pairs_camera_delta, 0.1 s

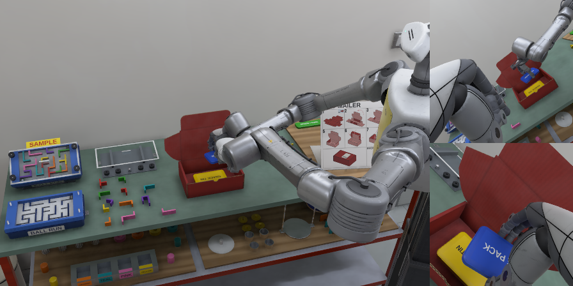R 12 46 1877, -1 82 57, -49 -50 71, 64, tips 12 9 134, 25 90 135, 7 90 136, -11 90 132. L 42 73 1367, -7 65 76, 22 75 -62, 0, tips 22 -47 87, 19 -52 134, 7 -47 80, -11 -43 71. Base. Camera 1274, 1 -82 -57

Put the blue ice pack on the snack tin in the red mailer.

R: position x=-20 y=+23 z=+16 rotation rx=+0.0 ry=+7.2 rz=+4.9 grip=-15 thumb thumb_x=-1 thumb_y=+19 thumb_z=-1 index index_x=-1 index_y=-10 index_z=-1 middle middle_x=+0 middle_y=-6 middle_z=-1 ring ring_x=+0 ring_y=-3 ring_z=+0 | L: position x=+0 y=+0 z=+0 thumb thumb_x=+0 thumb_y=+0 thumb_z=+0 index index_x=+0 index_y=+0 index_z=+0 middle middle_x=-1 middle_y=+0 middle_z=+0 ring ring_x=+0 ring_y=+0 ring_z=+1 | base forward=+0 left=+0 turn_left=+0.0
